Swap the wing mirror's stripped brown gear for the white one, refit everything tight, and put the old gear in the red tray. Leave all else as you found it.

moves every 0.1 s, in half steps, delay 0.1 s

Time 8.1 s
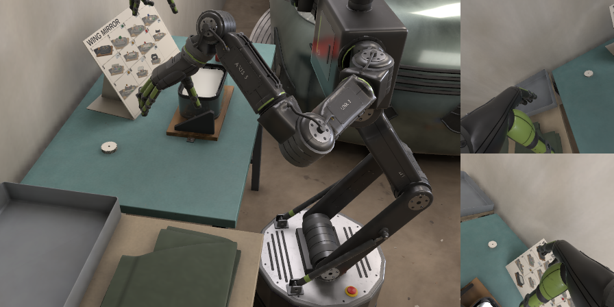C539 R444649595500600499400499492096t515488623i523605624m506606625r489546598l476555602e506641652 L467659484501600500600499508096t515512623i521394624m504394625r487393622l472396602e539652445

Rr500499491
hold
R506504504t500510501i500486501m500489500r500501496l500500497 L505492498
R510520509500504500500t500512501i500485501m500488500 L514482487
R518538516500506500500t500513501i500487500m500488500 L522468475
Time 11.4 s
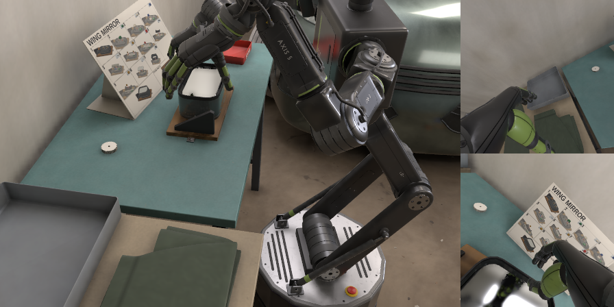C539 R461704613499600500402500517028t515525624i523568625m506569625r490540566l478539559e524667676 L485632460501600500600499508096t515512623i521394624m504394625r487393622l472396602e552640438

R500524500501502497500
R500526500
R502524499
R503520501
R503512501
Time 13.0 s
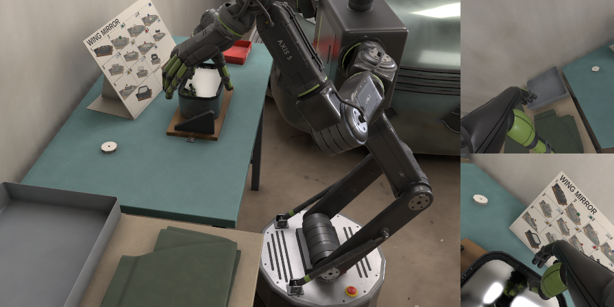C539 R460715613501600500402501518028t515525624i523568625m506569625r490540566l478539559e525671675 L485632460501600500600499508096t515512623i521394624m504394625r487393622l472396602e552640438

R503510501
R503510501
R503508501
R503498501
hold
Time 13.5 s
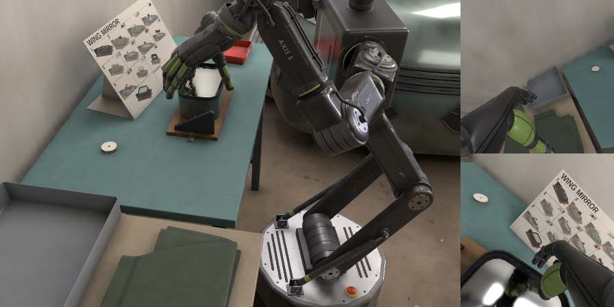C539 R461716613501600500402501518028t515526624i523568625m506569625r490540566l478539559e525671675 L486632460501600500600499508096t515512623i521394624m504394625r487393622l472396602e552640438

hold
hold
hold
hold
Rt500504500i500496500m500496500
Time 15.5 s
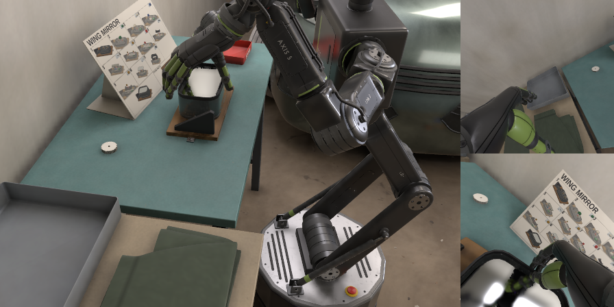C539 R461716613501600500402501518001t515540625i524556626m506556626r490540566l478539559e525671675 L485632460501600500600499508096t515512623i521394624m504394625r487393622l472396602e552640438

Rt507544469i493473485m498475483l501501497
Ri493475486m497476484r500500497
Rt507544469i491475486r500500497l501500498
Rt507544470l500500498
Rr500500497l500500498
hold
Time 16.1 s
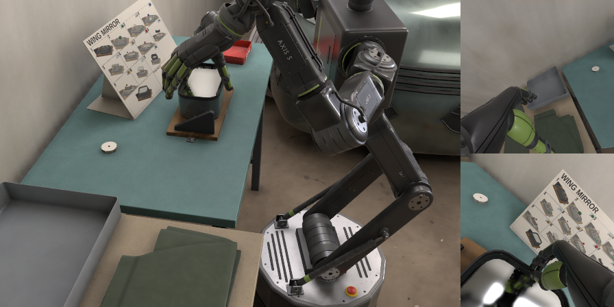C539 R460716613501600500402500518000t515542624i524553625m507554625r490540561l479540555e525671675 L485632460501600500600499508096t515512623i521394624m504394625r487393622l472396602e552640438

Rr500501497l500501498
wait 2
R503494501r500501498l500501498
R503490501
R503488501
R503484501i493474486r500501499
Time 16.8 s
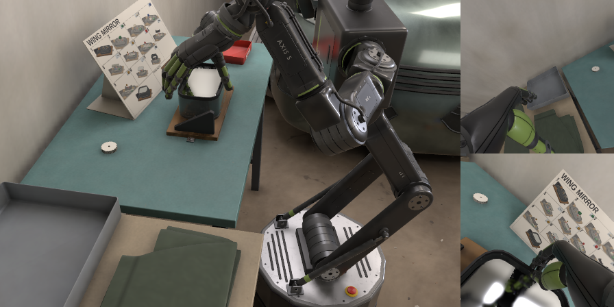C539 R460715613501600500402501518000t515542624i524553625m507554625r490542557l478542551e525671675 L485632460501600500600499508096t515512623i521394624m504394625r487393622l472396602e552640438

R503486501
R501488502
R501490502
R501490502
hold
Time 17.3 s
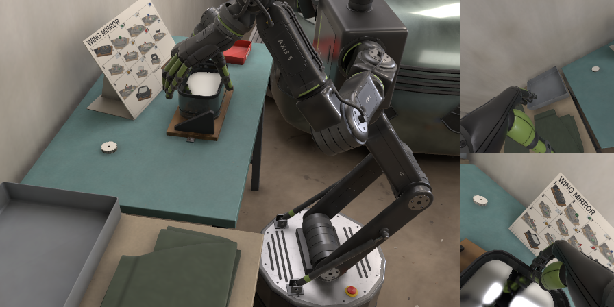C539 R461713613501600500402500518000t515542624i523553626m506553625r490542556l478542551e525670675 L485632460501600500600499508096t515512623i521394624m504394625r487393622l472396602e552640438

hold
hold
R506500499
R511504500
R509506500
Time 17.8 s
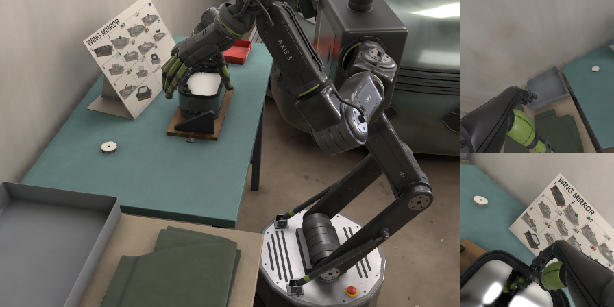C539 R461713613500600500402500518000t515542624i523553626m506553625r490542556l478542551e525670675 L485632460501600500600499508096t515512623i521394624m504394625r487393622l472396602e552640438

R505506502
R503506501
R503506501t505535480i495480490m498482490
Rt501513495i499493497m499494497
Rt500499500i499501500m500501500
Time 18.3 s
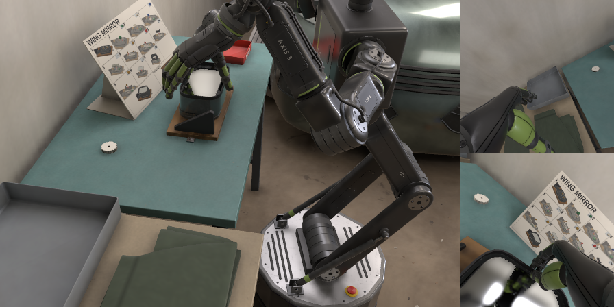C539 R462715613500600500402500518000t515541624i525553626m507554625r490542556l478542551e525671676 L485632460501600500600499508096t515512623i521394624m504394625r487393622l472396602e552640438

Rt500497500i499503500m500503500
Rt500496499i499505500m500505500
Rt500491500i500509500m500509500r500500503l501498504
Rt500492500i500506500m500506500r500499504l500499503
Rt500495501m500503500r500498507l501498506
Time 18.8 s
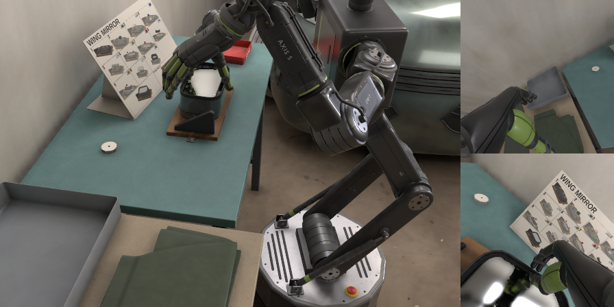C539 R462715613501600500402501518012t515534624i523561626m506561625r490542558l478540553e525671676 L485632460501600500600499508096t515512623i521394624m504394625r487393622l472396602e552640438

Rt500499500r500500504
Rt500501500r500500504l500500503
R501500502r500500502l500500502
R501504502r500500502l500500502
R503506501r500500502
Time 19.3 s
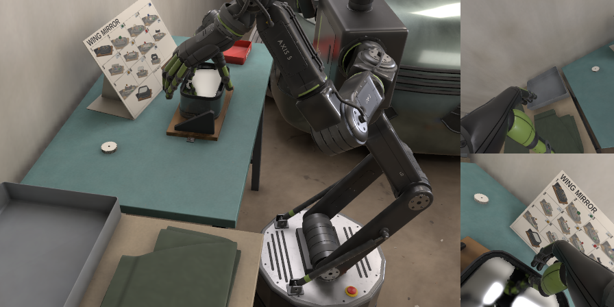C539 R462715613501600500402501518016t515531624i523562626m506562625r490541564l478539558e525671676 L485632460501600500600499508096t515512623i521394624m504394625r487393622l472396602e552640438

Rr500499501
Rr500499501
Rt500504500i500495500m500495500
hold
Rt500504500i500494500m500495500
Rt500505500i500494500m500495500
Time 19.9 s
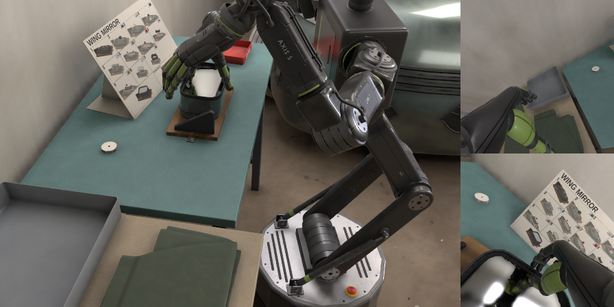C539 R462716613501600500402501518010t515533624i524559626m506559625r490540566l478539559e525671676 L485632460501600500600499508096t515512623i521394624m504394625r487393622l472396602e552640438

Rt500504500i500494500m500495500
Rt500505500i500495500m500495500
Rt500505500i500499500m500496500
R501500502t500503499i500497499m500499499
Rt502520492i497489495m499491495r500500499l500500499
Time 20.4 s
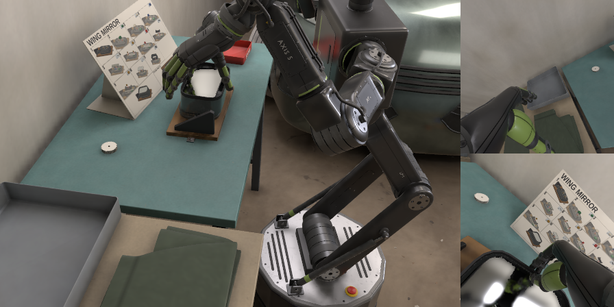C539 R462716613501600500402501518001t515537625i524553626m506553626r490540566l478539559e525671676 L485632460501600500600499508096t515512623i521394624m504394625r487393622l472396602e552640438

Rt505537480i495480490m498483489r500500497l501500497
Rt508547469i493475486m498478485
Rr500500497
Ri494475486r500500497l501500498
Rm498478486l500500498
Rr500500497l500500498
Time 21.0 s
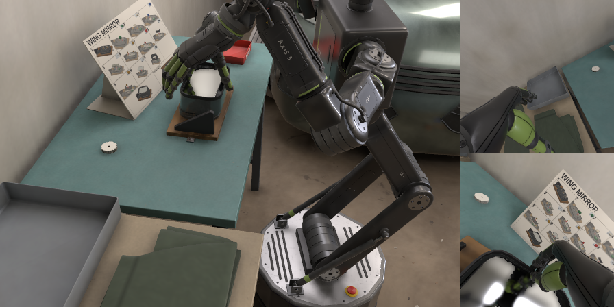C539 R462716613501600500402501518000t515539624i523551625m506551625r490540561l479539555e525671676 L485632460501600500600499508096t515512623i521394624m504394625r487393622l472396602e552640438

R503490501r500500497l500500498
R503476501
R501464502r500501498l500501498
R501460502
R503458501
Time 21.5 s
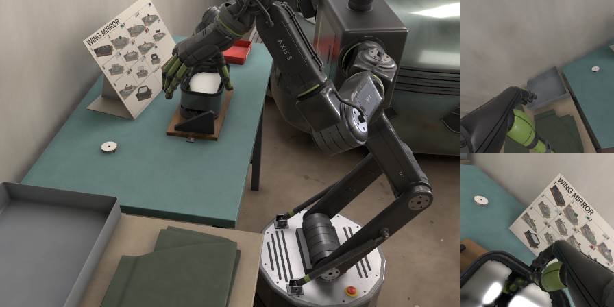C539 R462711613501600500402500518000t515539624i524551625m506551625r491540558l479540552e525670676 L485632460501600500600499508096t515512623i521394624m504394625r487393622l472396602e552640438

R502458499r499501499l500501499
R502458499
R500458500
R501460502r500501499l500501499
R503462501
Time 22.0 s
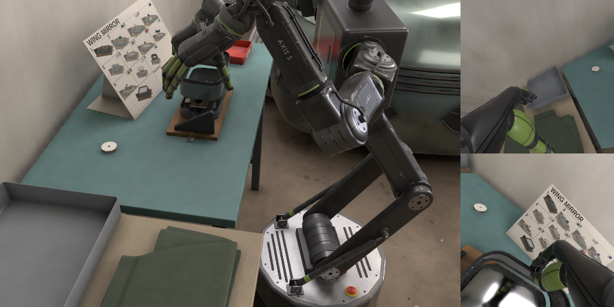C539 R462700613500600500402500518000t515539624i524551625m506551625r490541557l478541551e524666675 L485632460501600500600499508096t515512623i521394624m504394625r487393622l472396602e552640438

R502462495500502500500
R502464484500504500500
R502472464499508498500
R501484438499514498500
R500492415500520500500e438492418
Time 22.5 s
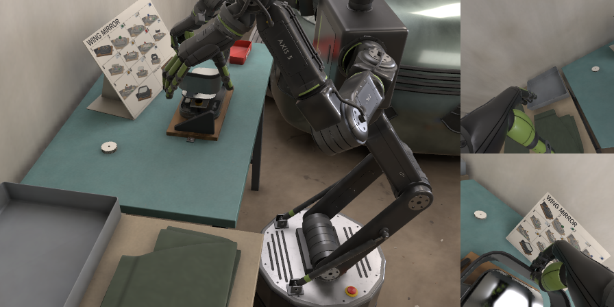C539 R462692607501600500403501523000t515539624i524551625m506551625r490542556l478542551e519663672 L485631460501600500600499508096t515512623i521394624m504394625r487393622l472396602e552640438

R500496395500524500500e432470401
R500496386499526498500e436442395
R500498386499526498500e445430385
R501496388500526500500e460426380
R501494388500528500500e474420372
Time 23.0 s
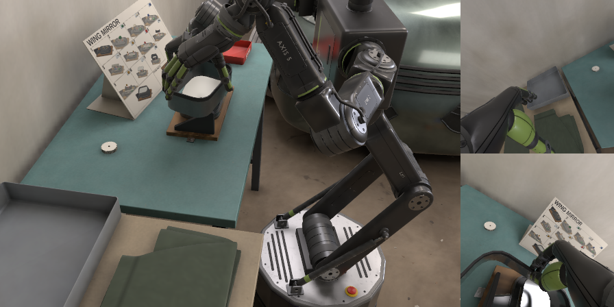C539 R461692578502600499410502544000t515539624i524551625m506551625r490542556l478542551e502653646 L485631459501600500600499508096t515512623i521394624m504394625r487393622l472396602e552640438

R502498390499528498500e489430365
R499494389497526499500e500452362
R499498393498524501500e507492368
R501504403498522501500e512522379
R501520423497518499500
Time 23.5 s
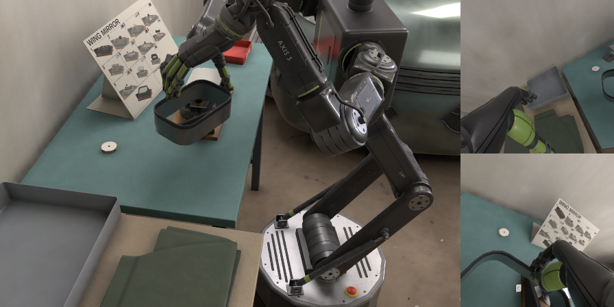C539 R460692547502600499424502565000t515539624i523551625m506551625r490542556l478542551e499638610 L485632459501600500600499508096t515512623i521394624m504394625r487393622l472396602e552640438

R502540449497514499500
R501554473498508501500
R502564490
R503568501e500550489
R503568503e500560491
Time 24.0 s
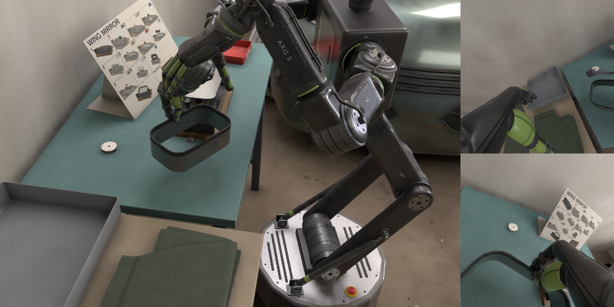C539 R460706537502600498430503571000t515539624i523551625m506551625r490542556l478542551e502647593 L485632460501600500600499508096t515512623i521394624m504394625r487393622l472396602e552640438

R503564501e504552494
R503558501e506546493
R503546503e505542491
R503534503e506534493
R502520504e504520494
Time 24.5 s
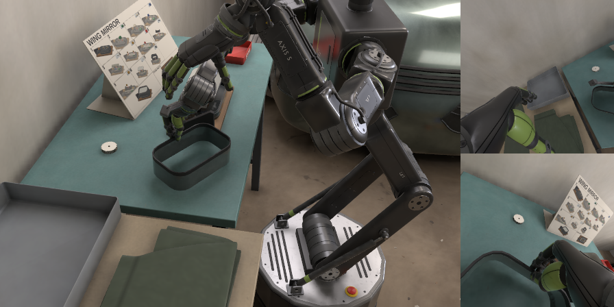C539 R460722537502600498430503571000t515539624i523551625m506551625r490542556l478542551e503661592 L485632459501600500600499508096t515512623i521394624m504394625r487393622l472396602e552640438

hold
hold
hold
hold
hold
R502496504
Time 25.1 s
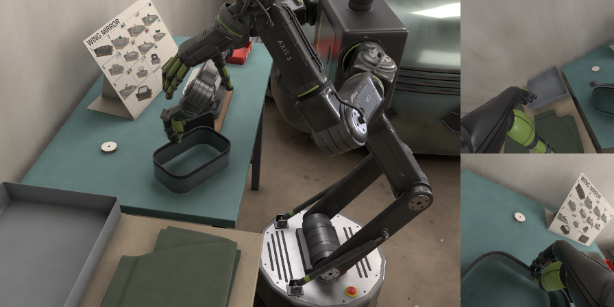C539 R460724537502600498430503571000t515539624i523551625m506551625r490542556l478542551e503663592 L485632459501600500600499508096t515512623i521394624m504394625r487393622l472396602e552640438

hold
R502496504
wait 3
R503500503
R503504503
R502506504500502500500
R501506502
R503506501
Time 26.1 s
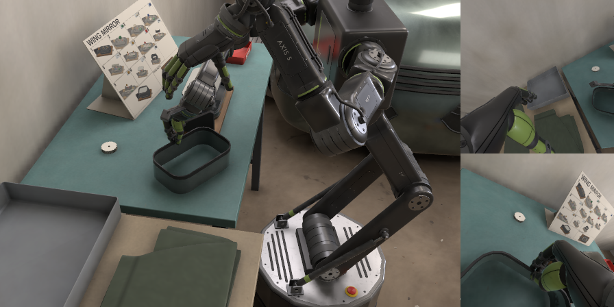C539 R460725537502600498430503572000t515539624i523551625m506551625r490542556l478542551e503664592 L485632460501600500600499508096t515512623i521394624m504394625r487393622l472396602e552640438

R503506503
R503508503
R502508504
R501508502
R503508501
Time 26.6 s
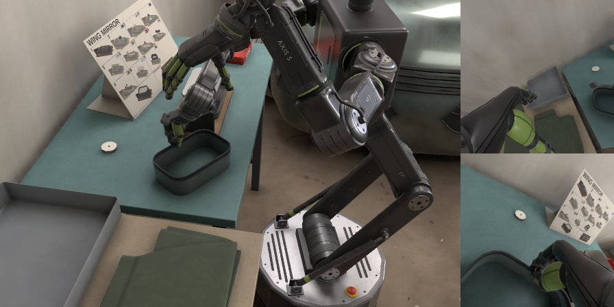C539 R460728537502600498430503572000t515539624i523551625m506551625r490542556l478542551e504665592 L485632460501600500600499508096t515512623i521394624m504394625r487393622l472396602e552640438

R503496503
hold
hold
hold
hold
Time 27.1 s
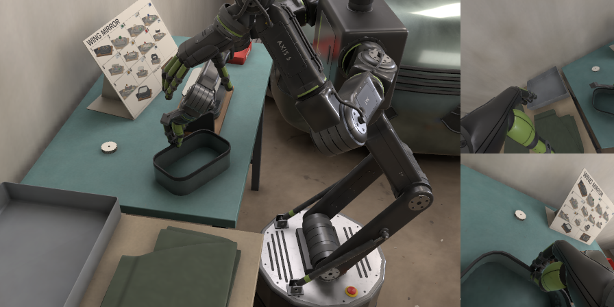C539 R460728537502600498430503572000t515539624i524551625m506551625r490542556l478542551e504665592 L485632459501600500600499508096t515512623i521394624m504394625r487393622l472396602e552640438

hold
R501498502t503526488i497487494m499488493
Rt499500500i500499500m500499500
Rt500498500i500502500m500502500
Rt500497500i499504500m500504500
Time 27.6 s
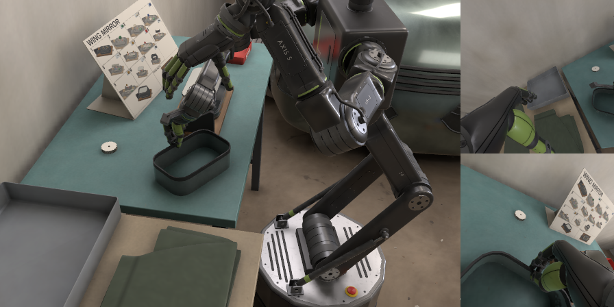C539 R460728537502600498431503572000t515538624i526551625m507551625r490542556l478542551e504665592 L485632460501600500600499508096t515512623i521394624m504394625r487393622l472396602e552640438

Rt500491499i499511499m500512499r500499502l500499501
Rt500487500i500516499m500515500r500497503l501497503
Rt500492500i499512500m500510500r500499506l500499504
Rt500498501i500506501m500504501r500499504l500499503
Rt500501500r500500503l501499506
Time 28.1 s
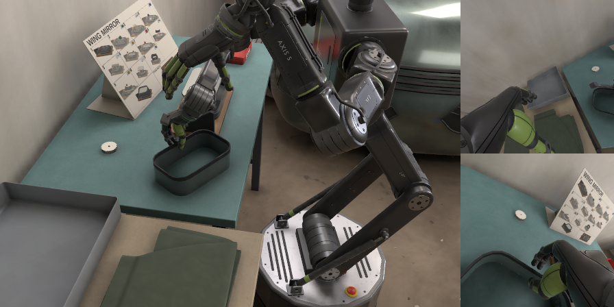C539 R460728537502600498430503572025t515526624i524566625m507566625r490540559l478540553e504665592 L485632459501600500600499508096t515512623i521394624m504394625r487393622l472396602e552640438

Ri500499500r500500502
Rr500500502
Rr500500502
Rr500500502
Rr500500502
hold
R503486503t500499500i500502500m500501500
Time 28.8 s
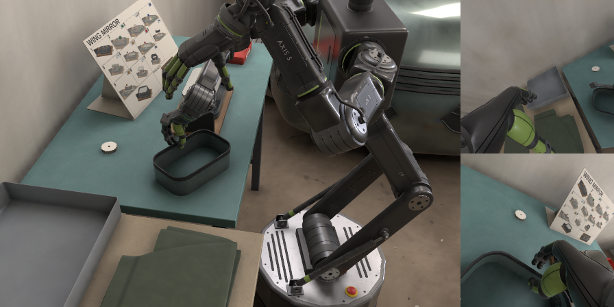C539 R460728537502600498430503572024t515527624i524566625m507567625r490540565l479539559e504665592 L485632460501600500600499508096t515512623i521394624m504394625r487393622l472396602e552640438

R503466503
R502448504
R502436505500498500500
R507434521500494500500
R512440543500490500500
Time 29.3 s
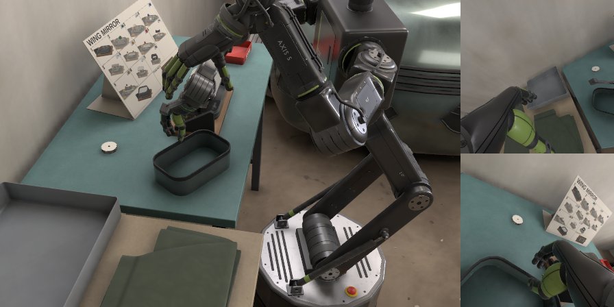C539 R460718537502600498430503571027t515526624i524568625m507567626r490540566l479539559e502660593 L485632460501600500600499508096t515512623i521394624m504394625r487393622l472396602e552640438

R516458572501484502500t500493500i500506500m500507500e479464586 Le500500500
R523480597501478502500e479466612
R529494614500474500500e490474631
R532498617499472498500
R532500617502472499500
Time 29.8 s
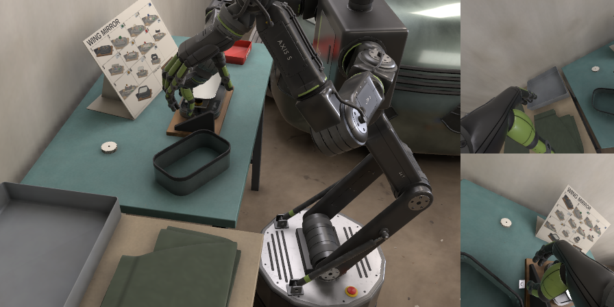C539 R465709557501600498419501559039t515520624i524574625m507574626r490540566l479539559e498651619 L485632460501600500600499508096t515512623i521394624m504394625r487393622l472396602e552639438

R529500616503472501500
R530500613502472499500
R530498613500472500500
R528500608500474500500
R525498596500476500500e571510611
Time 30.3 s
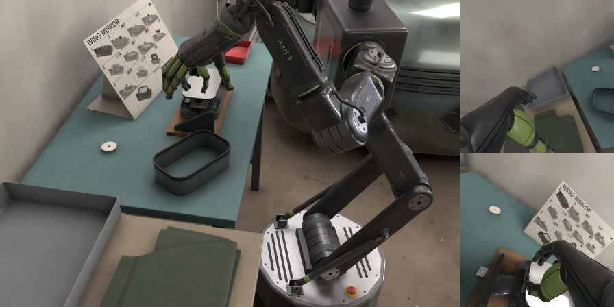C539 R474709591500600499406500533040t514519624i524574625m507574626r490540566l479539559e511648662 L485632460501600500600499508096t515512623i521394624m504394625r487393622l472396602e552640438

R523498582500480500500e569516587
R518500566500484500500e564508570
R513504549500488500500e549506546
R508506529e527504525
R504510514500498500500 Le502496499
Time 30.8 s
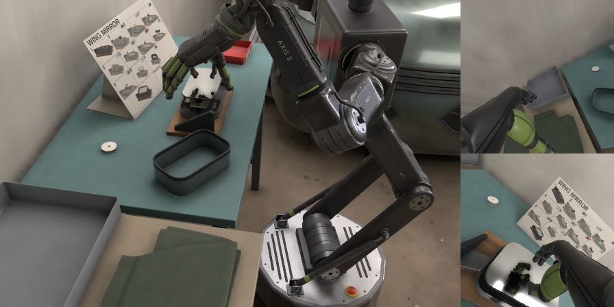C539 R478710609500600500402500518040t515519624i524574625m507574626r490540566l479539559e525650678 L485632460501600500600499508096t515512623i521394624m504394625r487393622l472396602e552640439

R500508504e503504501
R503506503e499500498
hold
hold
hold
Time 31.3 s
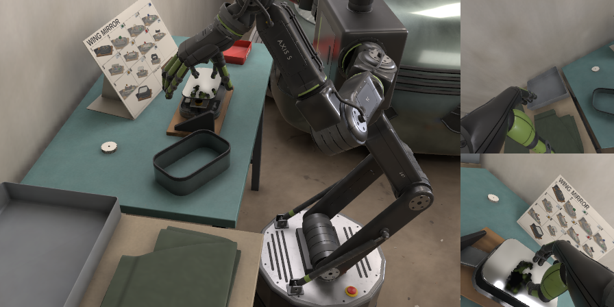C539 R478711610499600500401500517040t515519624i524574625m507574626r490540566l479539559e526650680 L485631460501600500600499508096t515512623i521394624m504394625r487393622l472396602e552640438

R501500502
Rt500498501i500503500m500501500
Rt500486501i500518499m500510500r500500506l500500501
Rt500467497i499532495m499527497r498508527l500500516
Rt500455487i498547484m498543489r496543547l496520540
Rt500460482i497535485m498540486r495581535l492561539
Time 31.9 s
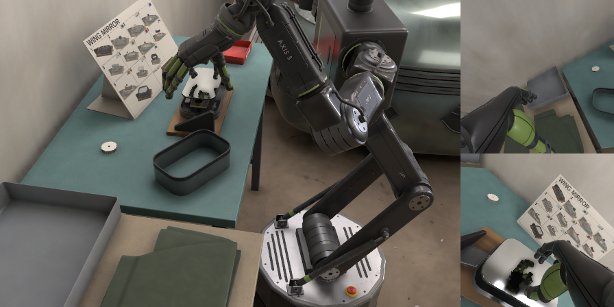C539 R478712610500600500401500517068t514505625i524591624m506585625r491540575l479538563e526651680 L485632460501600500600499508096t515512623i521394624m504394625r487393622l472396602e552640438

Rt498476485i498523487m498525489r497574514l488583509
Rt500490491m499515491r502545494l494563488
Rt501496496r503518492l499528483
Rr502511494l501508491
R503506501501500502500t501504504i500495504m500495504r501501501l502500500
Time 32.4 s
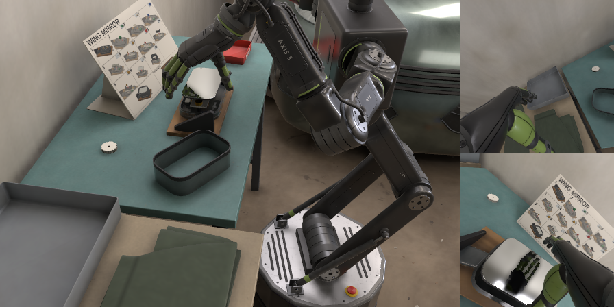C539 R478712610500600500401500517096t514464607i521629608m504629609r487624609l469620589e526651680 L485632460501600500600499508096t515512623i521394624m504394625r487393622l472396602e552640438

R504522498502500504500m500495504
R504532498502500504500t500504504m500495504
R502534499t500502501m500499500
R501530502501500502500t500511506i500494503m500497501r500496504l501497503
R503526501t500503503i500496504m500496504r500496504l501495505
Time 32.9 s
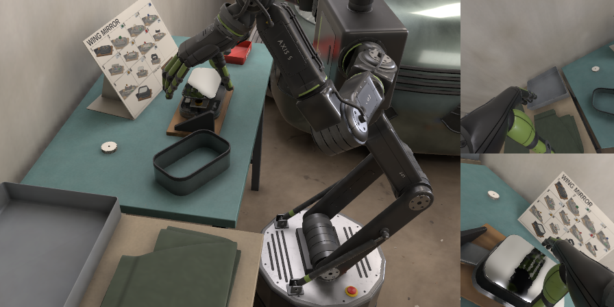C539 R478718610498600501402498517096t515468611i521624612m504625613r488625609l471620589e525654679 L485632460501600500600499508096t515512623i521394624m504394625r487393622l472396602e552640438

R503518501t500502502i500498503m500497504r500495504
Rt500499499i500498502m500497503r500494504l500495504
R503500501t500501501i500494504m500495504r500494504l500495504
Rm500495504r500494504l500495504
Rt500500501i500498502m500495504r500499500l500494504
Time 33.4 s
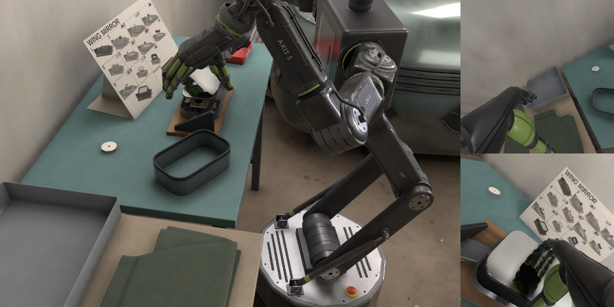C539 R478722610497600501402497517096t515473614i521619616m504620617r488617616l472613596e525656678 L485632460501600500600499508096t515512623i521394624m504394625r487393622l472396602e552640438

Rt500494496i500501499m500494503l500495504
Rm500494504l500495504
Rt500500499i500496502m500498500l500498502
Rt500521509i500486506m500493501r500498501l501500500
Rt502538513i500477508m500488501r500495502l500501499
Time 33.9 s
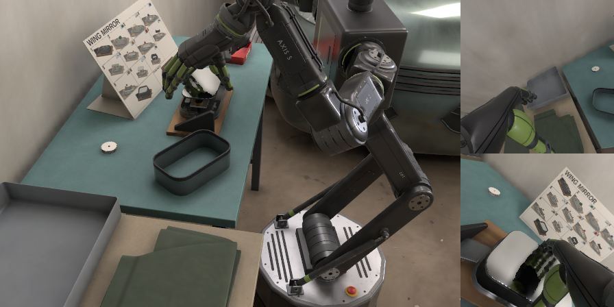C539 R478722610497600501402497517096t515469612i521618617m504614622r488617616l472606601e525656678 L485632460501600500600499508096t515512623i521394624m504394625r487393622l472396602e552640438

Rt503548510i499472507m500484502r500494502l500501499
Rt503540505i499473506r500495502
Rt503542503i499470507m500483503r500495502l500498501
R506498499l500498502
R506496499t502541502i499469507r500495502
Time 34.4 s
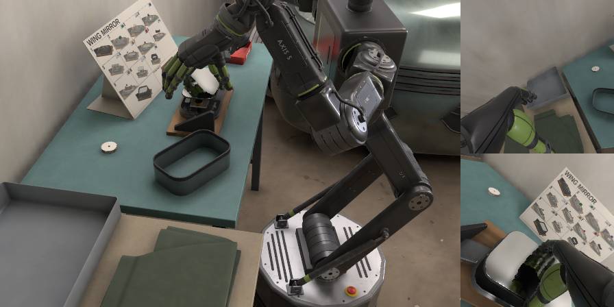C539 R478722610497600501401497517096t515489622i521614619m504611622r488614617l472606601e525656678 L485632460501600500600499508096t515512623i521394624m504394625r487393622l472396602e552640438

R504492500t502540502m500482502r500494502
R504490500
R504488500
R504490498
R504490498
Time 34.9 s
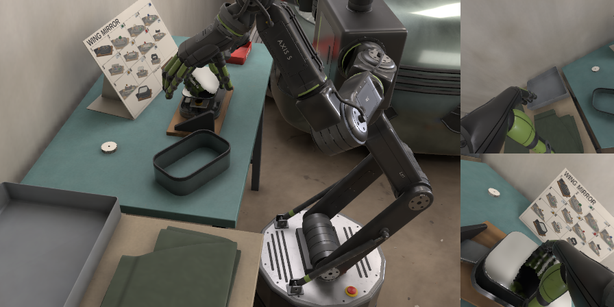C539 R478721610497600501401497517096t516488622i521613619m504610623r488613617l472605602e525655678 L485632460501600500600499508096t515512623i521394624m504394625r487393622l472396602e552640438

R504490498t499542502m500485502r500497501
R503490501
R501490502
R501488502t497542502i500469507m501484502
R501488502
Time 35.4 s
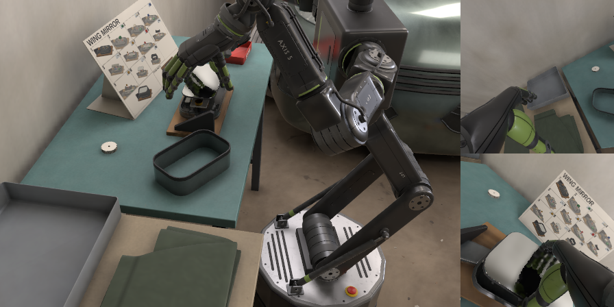C539 R479719610497600501402497517096t518487622i520613619m503610623r487613617l472605602e525654678 L485632460501600500600499508096t515512623i521394624m504394625r487393622l472396602e552640438

Rt496542502r501496502
hold
hold
Rt497542502r501494502
hold
